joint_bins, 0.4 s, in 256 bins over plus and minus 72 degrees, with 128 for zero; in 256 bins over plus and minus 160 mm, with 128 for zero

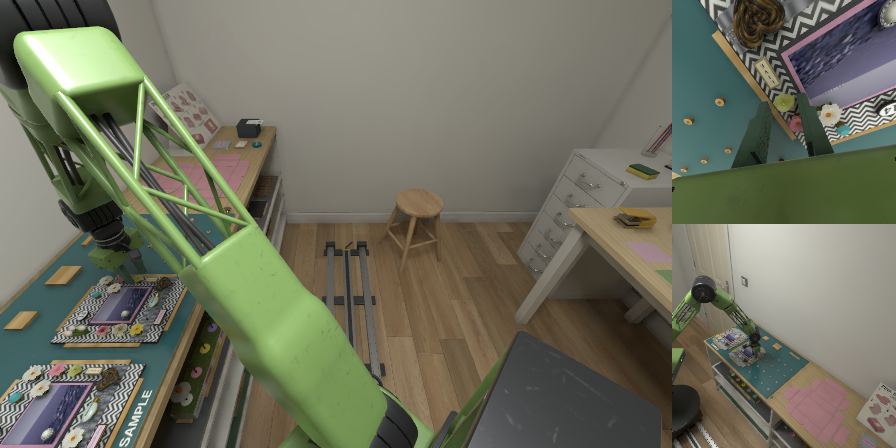R joints -9 36 112 0 32 -19, 779 110 38, 0 0 -100, -46 89 0, 33. Torso joints 538. Base. Camera -2 131 671, 52 -58 -63, -74 -67 0

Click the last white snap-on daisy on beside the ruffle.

136 128 122 136 138 93 106 128 128 128 128
